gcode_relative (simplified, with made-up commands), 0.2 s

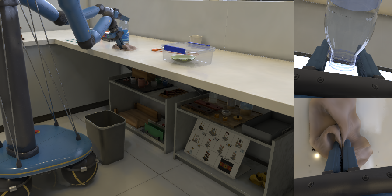R 648 -143 772, 44 -13 -89, 85 -27 46, 8. L 865 -30 937, 84 -42 -34, 44 90 0, 55. Base. Camera -976 -1330 1091, 81 49 -33, 52 -86 0

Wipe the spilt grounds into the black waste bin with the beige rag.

T1 G91 G1 X-21.7 Y4.6 Z0.0 A0.3 B-0.4 C0.6 S4.1
T2 G91 G1 X0.0 Y0.0 Z0.0 A0.0 B0.0 C0.0 S51.8
